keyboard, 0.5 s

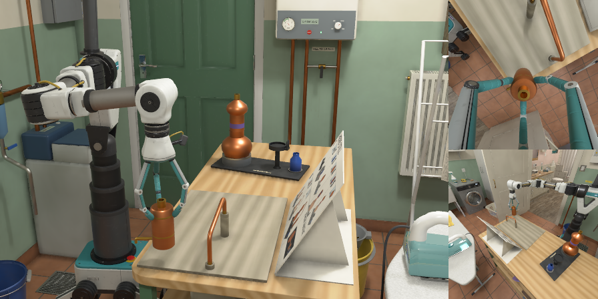R -163 550 1119, 0 100 0, 27 0 -96, 52, tips 0 -32 198, 28 17 199, -28 16 199. Base. Camera 1522, 0 33 95, 100 1 0

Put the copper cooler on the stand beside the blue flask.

> a1 r1 w1 x15
